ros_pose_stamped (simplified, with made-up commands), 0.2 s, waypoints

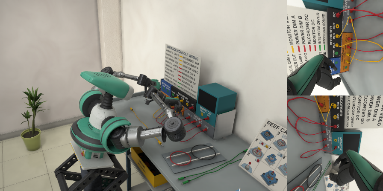R 490 -184 192, 18 -71 -68, 97 26 -1, 13, tips 15 27 124, 15 67 125, 6 43 74, -10 40 66, -21 38 59. L 547 201 189, 27 67 -69, -93 36 0, 12, tips 15 -28 124, 15 -66 125, 7 -43 74, -10 -40 66, -22 -39 60. Base. Camera -317 -1226 948, 43 79 -43, 88 -48 0
right_pose: {position: {x: 0.4903, y: -0.1840, z: 0.1918}, orientation: {x: 0.557, y: 0.727, z: -0.250, w: 0.315}}
right_gripper: {position: 0.0129}
right_thumb: {thumb_x: 0.0148, thumb_y: 0.0270, thumb_z: 0.1243}
right_index: {index_x: 0.0149, index_y: 0.0666, index_z: 0.1253}
right_middle: {middle_x: 0.0063, middle_y: 0.0434, middle_z: 0.0744}
right_ring: {ring_x: -0.0097, ring_y: 0.0404, ring_z: 0.0659}
right_little: {little_x: -0.0212, little_y: 0.0385, little_z: 0.0592}
left_pose: {position: {x: 0.5471, y: 0.2013, z: 0.1892}, orientation: {x: -0.519, y: 0.759, z: 0.220, w: 0.326}}
left_gripper: {position: 0.0122}
left_thumb: {thumb_x: 0.0149, thumb_y: -0.0276, thumb_z: 0.1242}
left_index: {index_x: 0.0154, index_y: -0.0665, index_z: 0.1251}
left_middle: {middle_x: 0.0066, middle_y: -0.0431, middle_z: 0.0736}
left_ring: {ring_x: -0.0095, ring_y: -0.0401, ring_z: 0.0662}
left_little: {little_x: -0.0216, little_y: -0.0395, little_z: 0.0595}
base: {forward: 0.0000, left: 0.0000, turn_left: 0.000}

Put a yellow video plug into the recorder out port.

right_pose: {position: {x: 0.4802, y: -0.1632, z: 0.1944}, orientation: {x: 0.606, y: 0.686, z: -0.271, w: 0.297}}
right_gripper: {position: 0.0128}
right_thumb: {thumb_x: 0.0147, thumb_y: 0.0268, thumb_z: 0.1242}
right_index: {index_x: 0.0145, index_y: 0.0669, index_z: 0.1253}
right_middle: {middle_x: 0.0061, middle_y: 0.0434, middle_z: 0.0742}
right_ring: {ring_x: -0.0098, ring_y: 0.0401, ring_z: 0.0656}
right_little: {little_x: -0.0209, little_y: 0.0385, little_z: 0.0593}
left_pose: {position: {x: 0.5384, y: 0.2471, z: 0.1898}, orientation: {x: -0.565, y: 0.724, z: 0.245, w: 0.310}}
left_gripper: {position: 0.0123}
left_thumb: {thumb_x: 0.0149, thumb_y: -0.0277, thumb_z: 0.1242}
left_index: {index_x: 0.0152, index_y: -0.0662, index_z: 0.1251}
left_middle: {middle_x: 0.0066, middle_y: -0.0431, middle_z: 0.0737}
left_ring: {ring_x: -0.0095, ring_y: -0.0402, ring_z: 0.0663}
left_little: {little_x: -0.0215, little_y: -0.0395, little_z: 0.0596}
base: {forward: 0.0001, left: 0.0000, turn_left: 0.000}
